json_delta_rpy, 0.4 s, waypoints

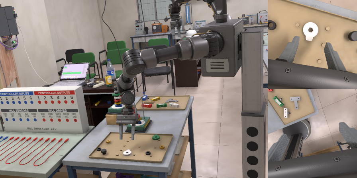R 469 -426 488, 0 0 -100, 0 -100 0, 110. L 465 491 81, -8 43 -90, 98 17 0, 55. Base. Camera -280 1692 746, 47 -84 -27, -88 -45 -12

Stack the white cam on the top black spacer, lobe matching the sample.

{"right": {"position": {"x": -0.1, "y": 0.2, "z": 0.2}}, "left": {"position": {"x": -11.0, "y": 34.5, "z": -17.0}, "rotation": {"roll": 0.0, "pitch": 0.1, "yaw": 11.1}, "grip": 0.53}}
